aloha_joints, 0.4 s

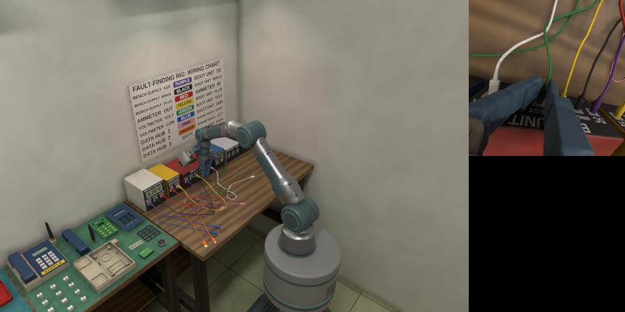R joints 8 42 74 7 65 -10, 682 -64 47, -1 11 -99, 2 99 11, 10. Torso joints 23. Base. Camera -455 1008 1087, 56 -66 -51, -77 -64 -1
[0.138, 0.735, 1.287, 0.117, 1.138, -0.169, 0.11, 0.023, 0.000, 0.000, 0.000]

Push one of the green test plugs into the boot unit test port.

[0.136, 0.755, 1.251, 0.118, 1.152, -0.169, 0.00, 0.023, 0.000, 0.000, 0.000]
